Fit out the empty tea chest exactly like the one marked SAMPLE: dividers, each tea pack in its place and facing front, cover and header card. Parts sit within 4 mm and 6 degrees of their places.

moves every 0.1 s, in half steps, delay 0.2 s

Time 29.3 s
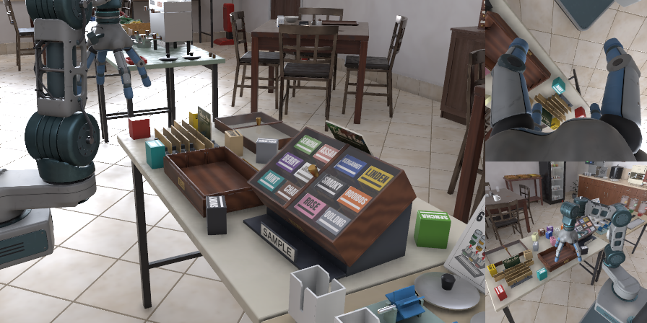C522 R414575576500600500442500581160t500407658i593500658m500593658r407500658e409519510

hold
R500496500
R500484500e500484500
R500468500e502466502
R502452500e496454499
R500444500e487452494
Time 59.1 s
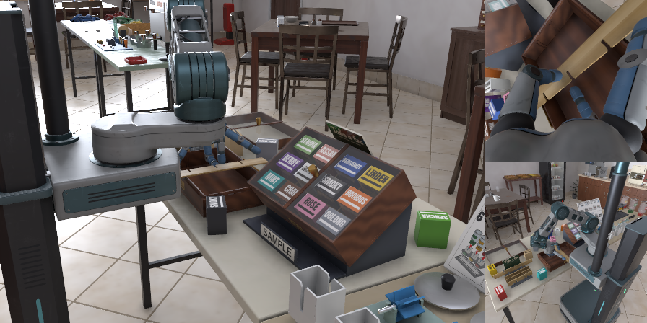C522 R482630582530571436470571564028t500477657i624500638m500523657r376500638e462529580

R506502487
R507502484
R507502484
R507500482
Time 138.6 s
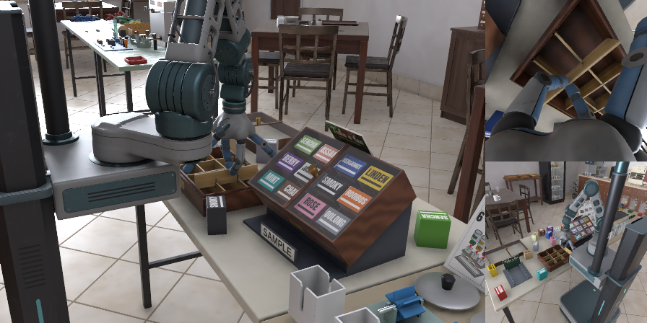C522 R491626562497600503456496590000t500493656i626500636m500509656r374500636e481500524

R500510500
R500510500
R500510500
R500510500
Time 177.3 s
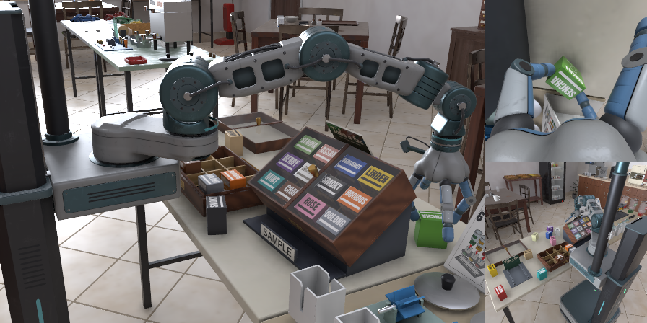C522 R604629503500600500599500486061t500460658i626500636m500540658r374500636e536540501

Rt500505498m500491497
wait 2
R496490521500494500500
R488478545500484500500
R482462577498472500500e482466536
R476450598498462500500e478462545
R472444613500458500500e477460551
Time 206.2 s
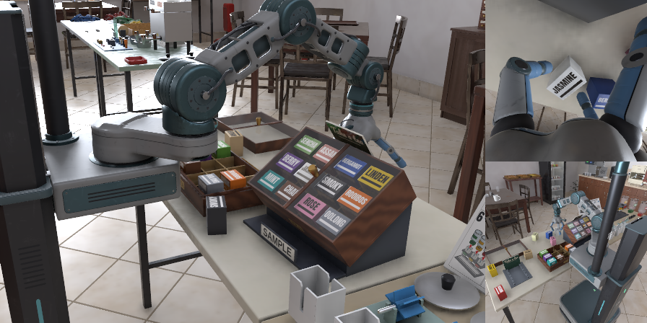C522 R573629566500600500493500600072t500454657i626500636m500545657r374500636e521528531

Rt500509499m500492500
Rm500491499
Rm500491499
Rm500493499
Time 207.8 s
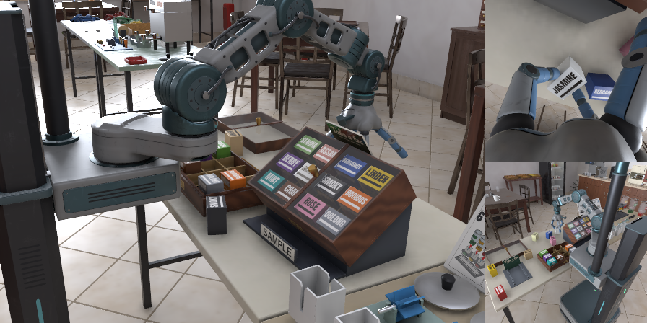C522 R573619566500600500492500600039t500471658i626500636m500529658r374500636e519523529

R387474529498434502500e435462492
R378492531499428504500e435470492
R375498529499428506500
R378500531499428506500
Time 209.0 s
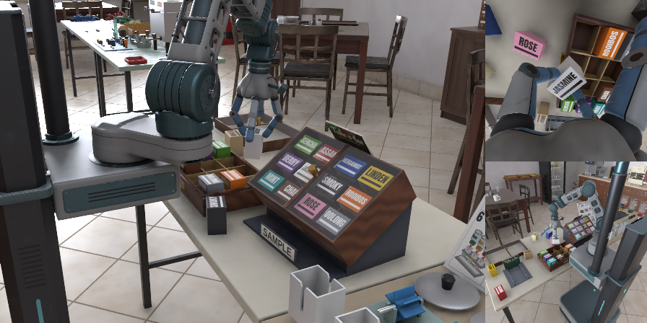C522 R503606581495600497400495507039t500471658i626500636m500529658r374500636e484502527

R416500520503452506500
R445500512501468504500
R475500507501486504500
R492500501500496502500
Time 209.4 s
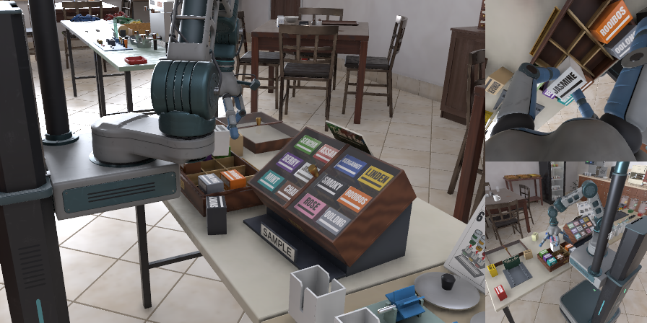C522 R480606586493600496407492463039t500471658i626500636m500529658r374500636e477501529

hold
hold
R500518502
R502538502502502500500
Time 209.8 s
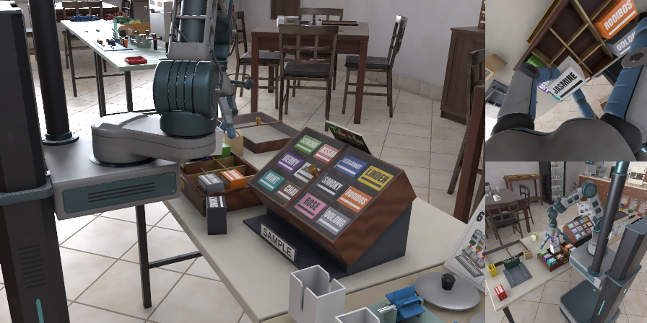C522 R477606587492600496410491456039t500471658i626500636m500529658r374500636e476501530

R502556502
R500564500502502500500
R500562500
R500552498
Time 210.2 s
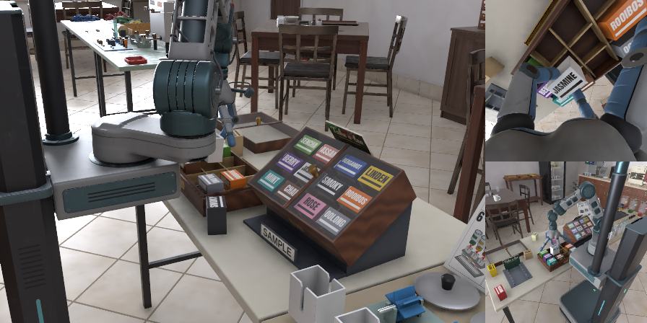C522 R477613587492600497410492457039t500471658i626500636m500529658r374500636e476503533

R500538498
R500524500
hold
R500502500
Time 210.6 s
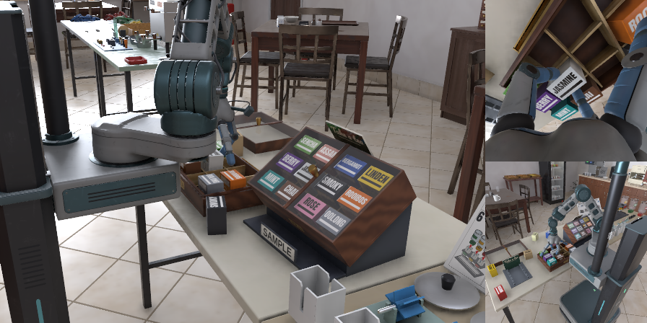C522 R477624587492600497410492458039t500471658i626500636m500529658r374500636e477508540

hold
hold
Rt500489500m500502499
Rt500491499m500503499
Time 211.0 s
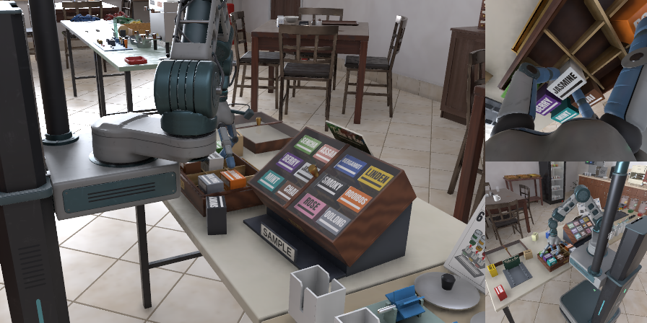C522 R477626587492600497410492458039t500471657i626500636m500529658r374500636e477508540

Rt500492498m500504499
Rt500495500m500502500
Rt500499501m500499500
Rt500501501
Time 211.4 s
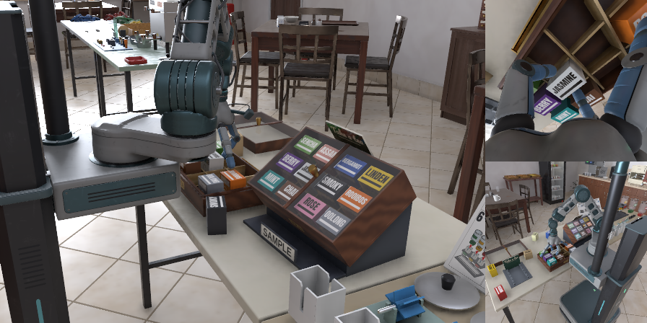C522 R477626587492600497410492458050t500463656i626500636m500532657r374500636e477508540

hold
hold
Rt500501500
hold
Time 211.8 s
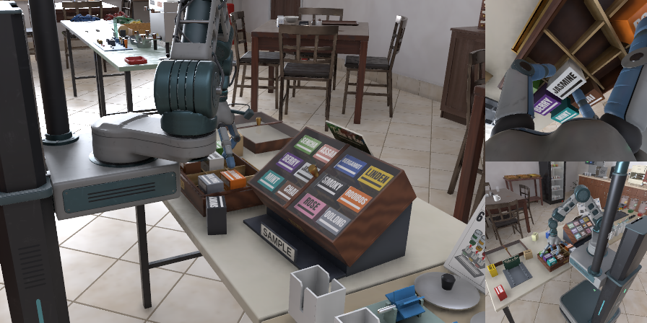C522 R477626587492600497410492458050t500462657i626500636m500531657r374500636e477508540

hold
R500490500499500504500
R500482500498500509500
R500484500497500507500
R497492496497500505500
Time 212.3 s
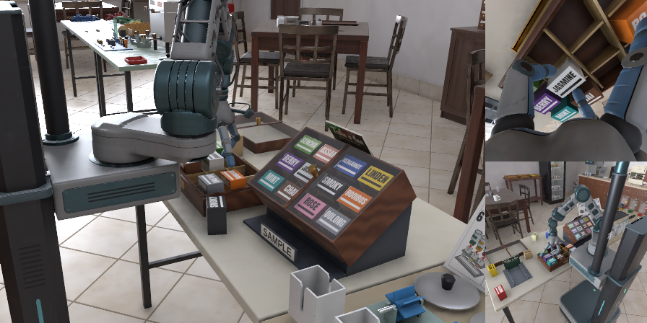C522 R477625587490599497410490458049t500463657i626500636m500531657r374500636e478508540

R493496497
R493500497
R493502497
R493502497
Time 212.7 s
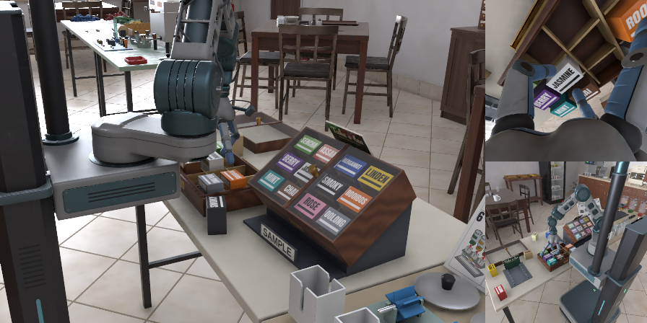C522 R476623587488599495410487458049t500463657i626500636m500531657r374500636e479507539

R493502497
R493502497e495502495
Re495506493
hold
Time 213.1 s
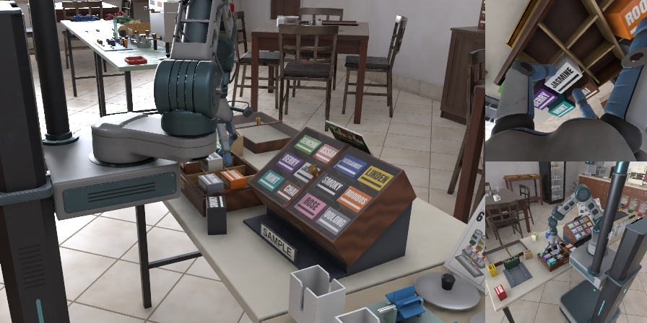C522 R475624586488599495410487458049t500463657i626500636m500531657r374500636e478507539

hold
R500500500
R500496498t500498500i498500502m500508500r502500502
R500480500
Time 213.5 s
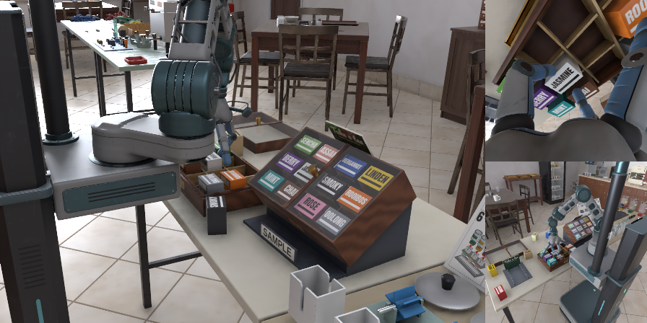C522 R475624586488599495410487458049t500463657i626500636m500531657r374500636e477508538

R497460505500502500500t500499500
R483446528500512498500
R464444556497524496500
R446468583495534497500
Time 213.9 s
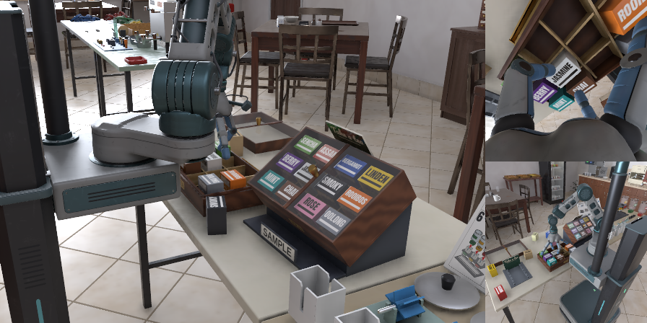C522 R474618587488599496409487460058t500461657i624500637m500538657r376500638e477506536

R437494597495540497500
R432506604497542494500
R430506605497544494500
R430508605499544494500e469540583
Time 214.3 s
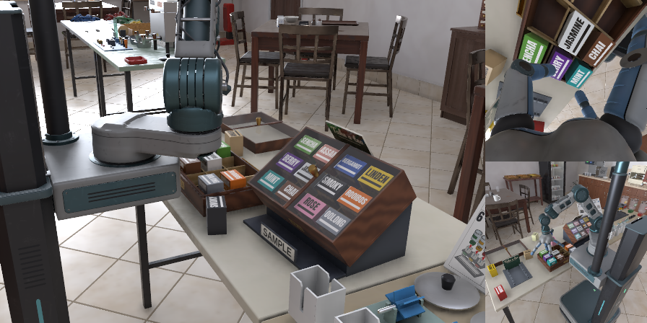C522 R462612604490599496402489485058t500461657i624500638m500539657r376500638e474507545

R432508604499544494500e466542582
R432506604499546496500e467544584
R432506604501546496500
R432508604501544496500
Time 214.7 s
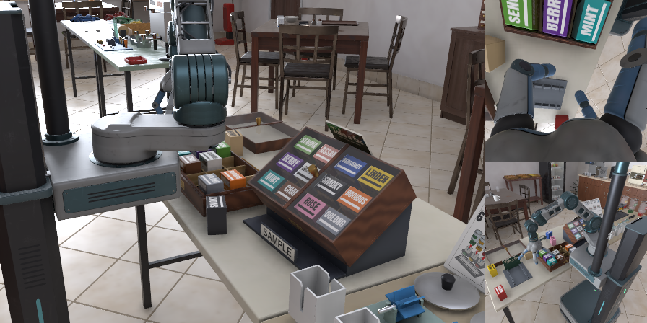C522 R448613624493600496401493514058t500461657i624500638m500539657r376500638e467515564

R430506605501544496500
R432506604501544496500
R432508604501544496500
R432508604501544496500
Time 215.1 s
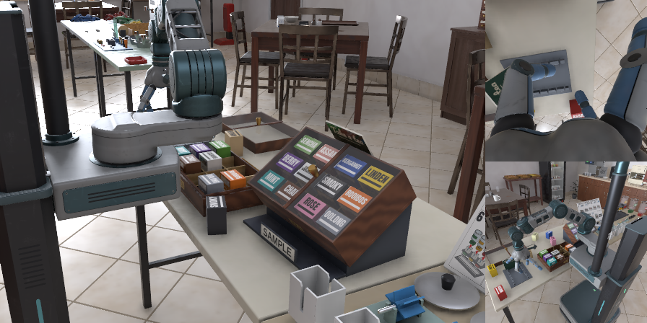C522 R431615649495600497413497550058t500461657i624500638m500539657r376500638e457525584

R432506604503544495500
R435506600503542495500
R442506592503538495500
R454504572504530497500
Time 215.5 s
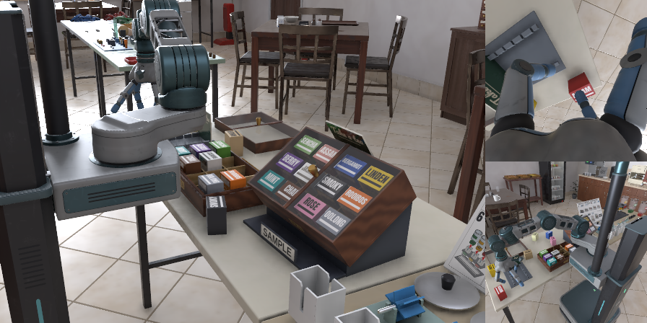C522 R416616671498600498434500576058t500461657i624500638m500539657r376500638e443535603

R470502546504520497500
R488500523504510499500
hold
hold
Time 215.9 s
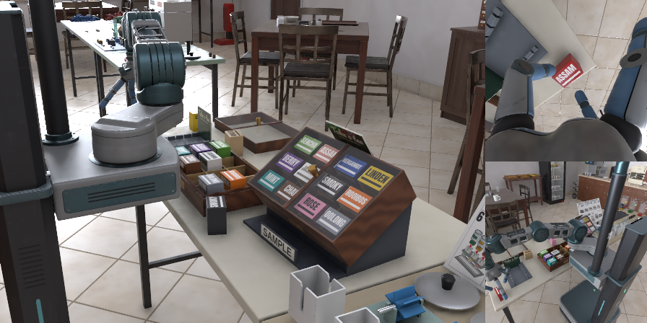C522 R407617684500600499451501587058t500462657i624500638m500539657r376500638e429544616

hold
R500514500
R500530500500502498500e496520501
R500540498e498524498
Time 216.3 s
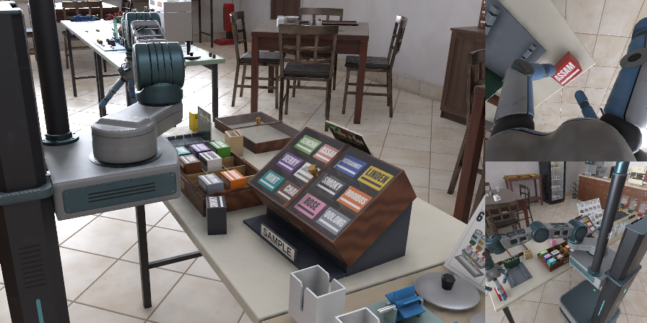C522 R407617684500600500451500587058t500462657i624500638m500539657r376500638e428545616

R500542498
R500538500
R500530500
R498516500502500500500
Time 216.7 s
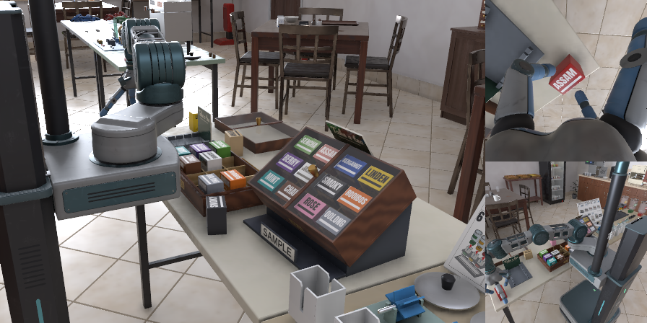C522 R407626684501600500452501588058t500462657i624500638m500539657r376500638e428549616

hold
hold
Rt500510500i502500498m500495501r498500498
hold
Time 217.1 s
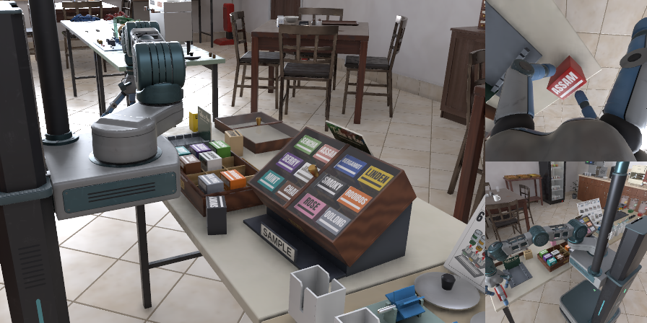C522 R406629684501600500452500588058t500462657i624500638m500539657r376500638e428551616

Rm500495501
Rm500493500
hold
Rm500495499
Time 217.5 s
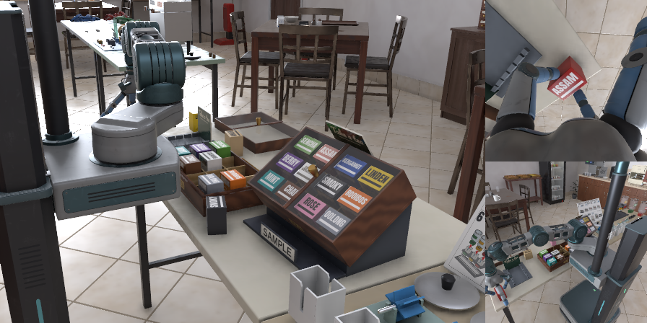C522 R406629684501600500452500588044t500471657i626500636m500534658r374500636e428551616

Rt500501500m500493498
Rt500502500m500491497
Rt500503500m500490497
Rt500505500m500490497
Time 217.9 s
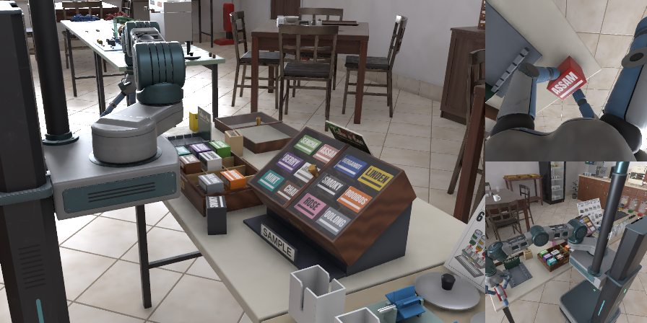C522 R406629684501600500452500588041t500470658i626500636m500530658r374500636e428551616

Rt500507499
Rt500508497
R504500497
R514490485500492502500
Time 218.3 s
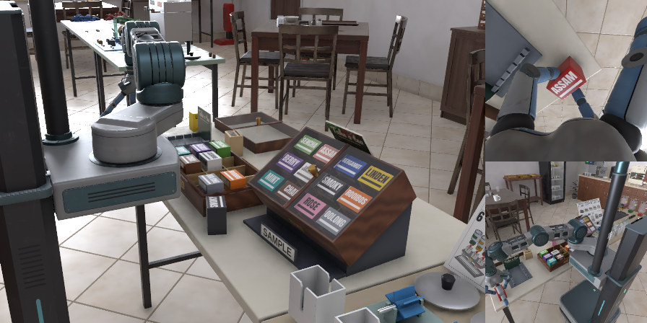C522 R406629684501600500452500588039t500470659i626500636m500529658r374500636e428551616

R527476471500484502500
R546456451498474502500
R559442434498466502500
R569436422498462502500e574432427
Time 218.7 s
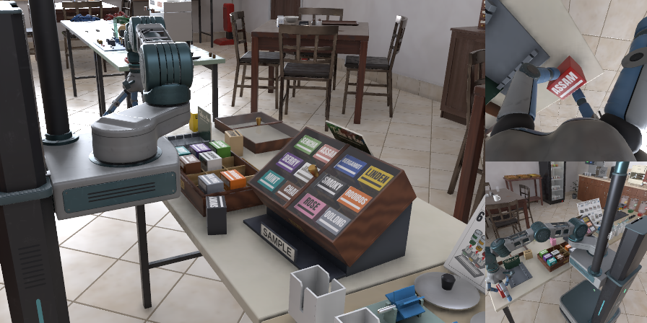C522 R409627681500600501447500585039t500471658i626500636m500529658r374500636e432547614

R574436415498458502500e573440421
R575442413498456502500
R579450412496456503500
R581456410496456503500
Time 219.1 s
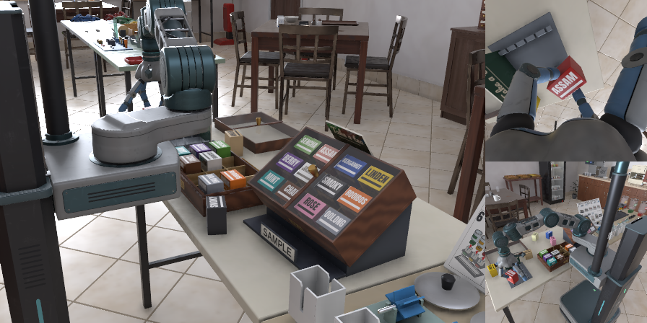C522 R426613664499600501423498564039t500471658i626500636m500529658r374500636e447533599

R582464407497456505500
R584474405499456504500
R586482405498458502500
R586488405498458502500
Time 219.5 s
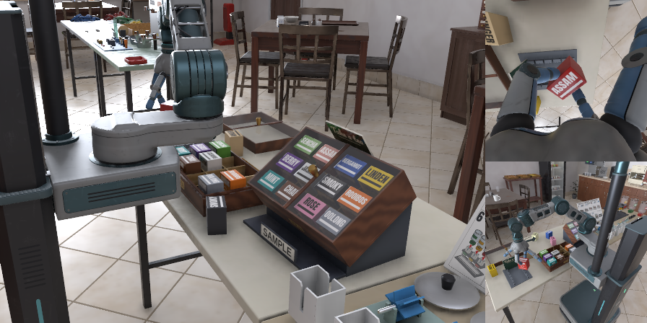C522 R443604645496600500407497535039t500472658i626500636m500529658r374500636e461520580

R584494405498458502500
R586498405499458504500e538478418
R586500403499458504500
R586500403500458502500
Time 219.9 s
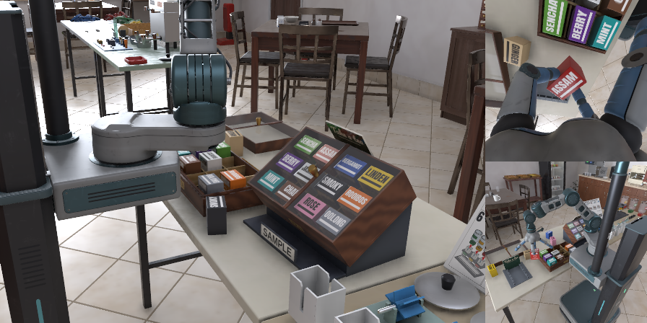C522 R462602625495600499400495504039t500472658i626500636m500529658r374500636e471511561

R582500405500458502500
R579502410501460504500
R574506417501464504500
R554514441500474502500
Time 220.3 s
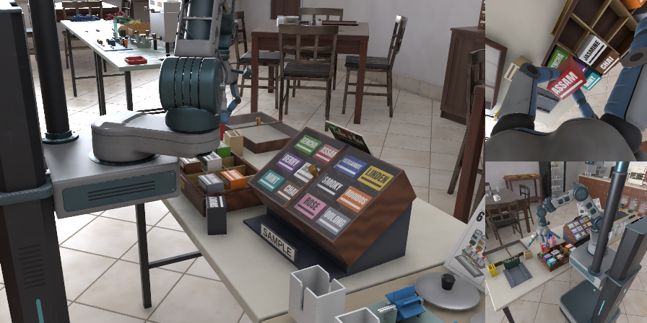C522 R480602604493600498404492473039t500472658i626500636m500529658r374500636e478506543

R530522466500486500500
R512518488
R503506495
hold
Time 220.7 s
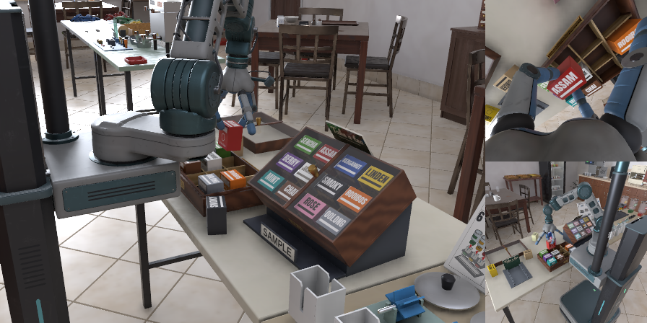C522 R490605594491600498410491458039t500472658i626500636m500529658r374500636e482504535

hold
R500518502500500498500
R503538504
R503554504
R502562502502500500500e506530521
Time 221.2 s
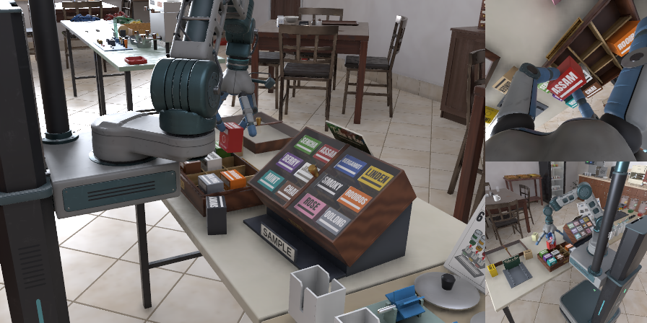C522 R491608593492600497410492457039t500472658i626500636m500529658r374500636e482505535

R500562500
R500552500
R500538500
R500524500
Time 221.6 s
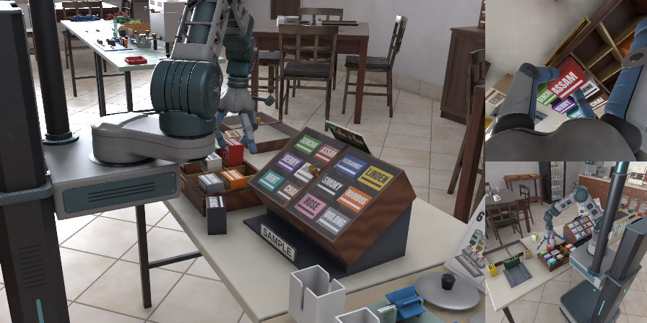C522 R491619594492600497410492457039t500472658i626500636m500529658r374500636e483511540

R500510498
hold
R500500500
hold
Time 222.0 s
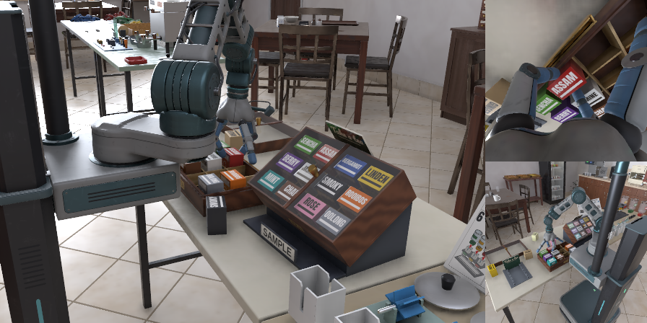C522 R491626594492600498410492457039t500472658i626500636m500529658r374500636e484513543

R500500500t500490500m500502499
Rt500493498m500504499
Rt500494497m500505499
Rt500493499m500502500
Rt500495501m500499500
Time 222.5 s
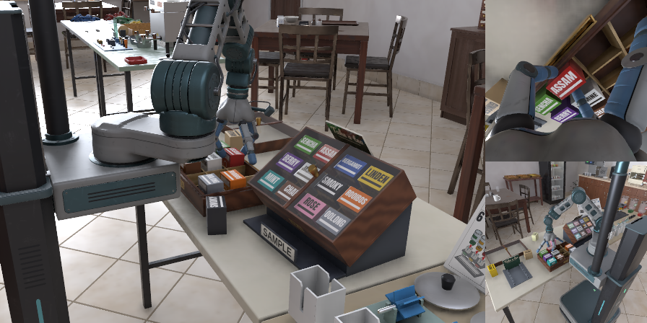C522 R491626594492600498410492457046t500465657i626500636m500530657r374500636e484513543

Rt500498502
Rm500498500
hold
hold
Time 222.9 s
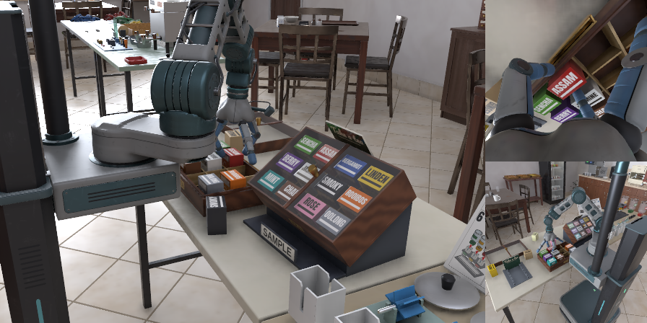C522 R491626594492600498410492457054t500460657i626500636m500532657r374500636e484513543

Rm500499500
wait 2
R500488500497500505500
R498478498496500509500
R496482499
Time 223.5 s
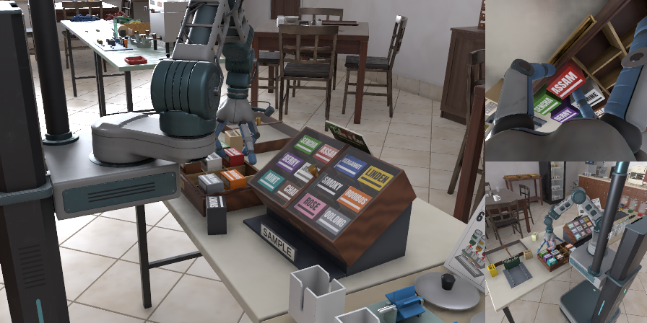C522 R491626594492600497410492457051t500461658i626500636m500531657r374500636e484513543

R496492499498500502500t500501500
R493498497t500502500
R493502497
R493502497
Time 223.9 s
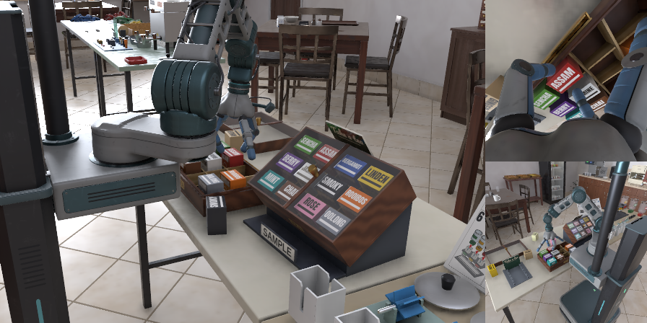C522 R490623593488599495410488458050t500461658i626500636m500531657r374500636e485512542

R493502497
R493502495
R493502495
R493500497t500501500
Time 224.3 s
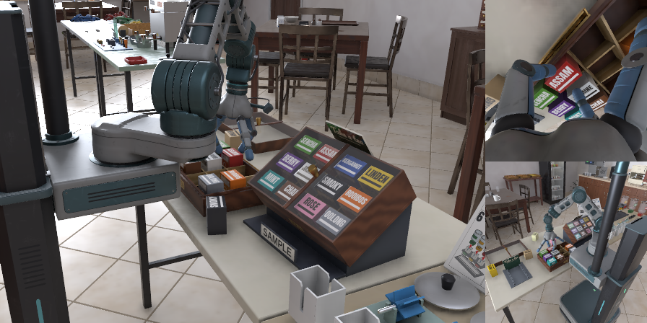C522 R489623593488599495410488458049t500463658i626500636m500531657r374500636e484512542

hold
R500500500
hold
R500498500
R498484498
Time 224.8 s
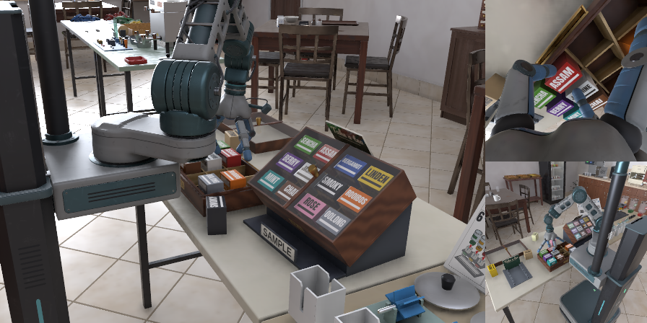C522 R488623592488599495410488457048t500463658i626500636m500531657r374500636e484512542

R495464497
R490440488
R481424477
R473418466
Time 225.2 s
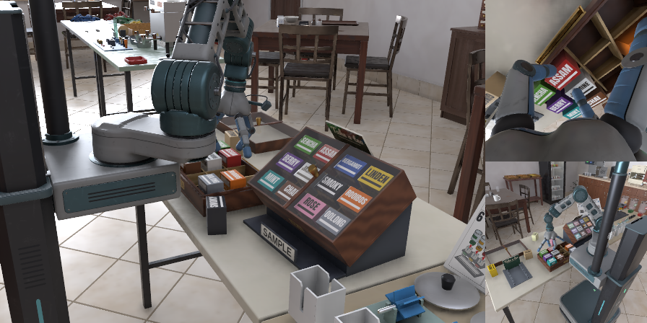C522 R487620592488599495410488457048t500463658i626500636m500531657r374500636e483510540

R469424463
R474444470
R482464481
R492482491
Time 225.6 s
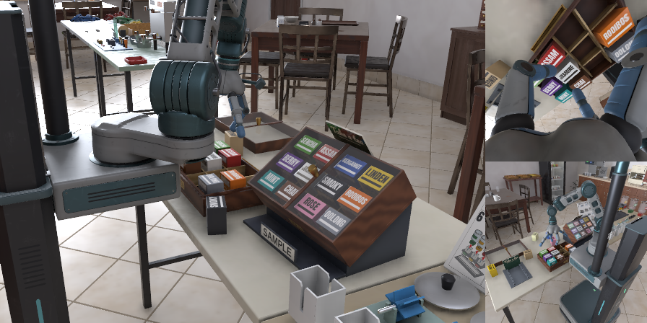C522 R483605587489599496410488458048t500463658i626500636m500531657r374500636e478501528

hold
hold
hold
B500500498
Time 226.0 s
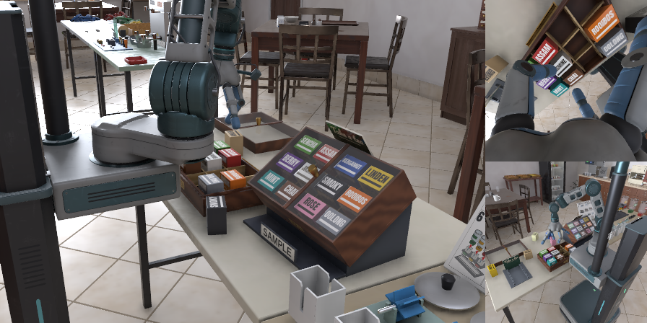C522 R480598583489599496410488457048t500463658i626500636m500531657r374500636e477499524

B499500492
B498500484
B498500475
B497500466
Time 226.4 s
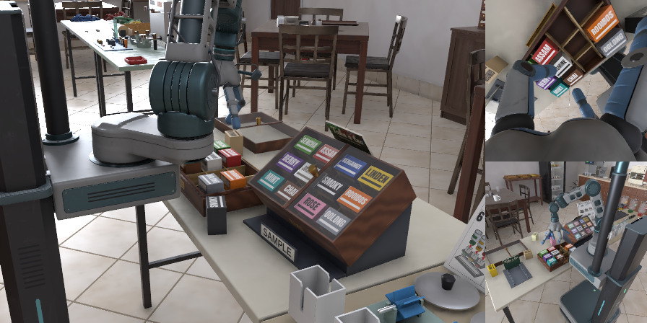C522 R480598583488599495410487458048t500463658i626500636m500531657r374500636e477499523

R502500500 B496500458
B496500452
R502500498 B496500446
B495500440
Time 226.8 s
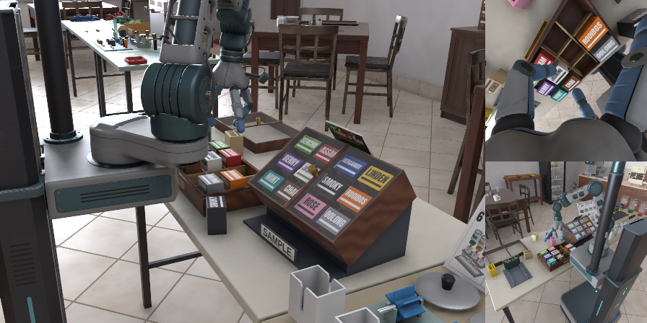C522 R487598575488599496406487467048t500463658i626500636m500531657r374500636e477499517

B494500435
B493500430
B493500426
B493501422
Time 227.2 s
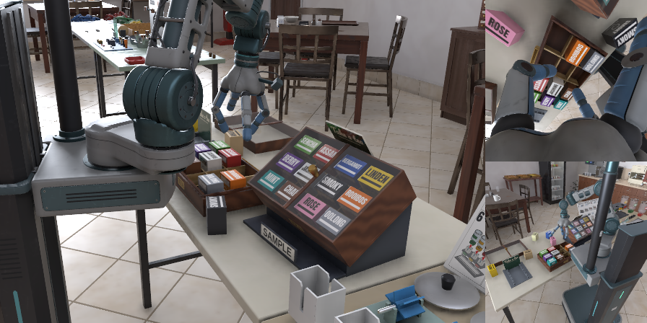C522 R496598561487599499402487485048t500463658i626500636m500531657r374500636e476499506

B493501420
B492501419
B492501420
B493501420
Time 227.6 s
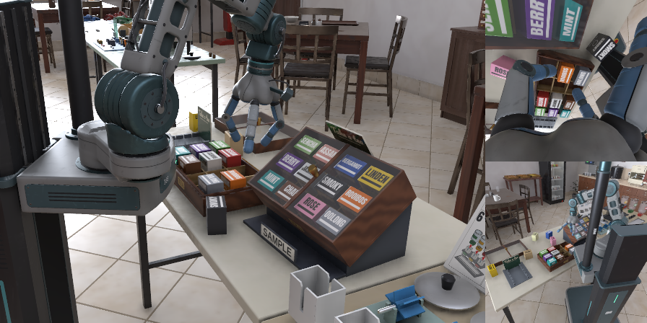C522 R503598541488599502401487509048t500463658i626500636m500531657r374500636e470499492

B493501421
B493501423
B493501427
B494501431
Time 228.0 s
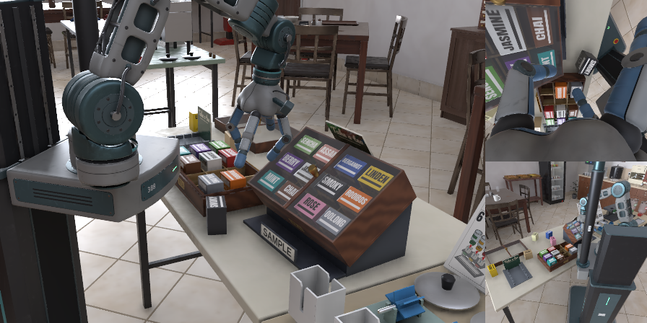C522 R506598518488599505406487533048t500463658i626500636m500531657r374500636e462499479

B494500436
B495500442
B495500448
B496500455
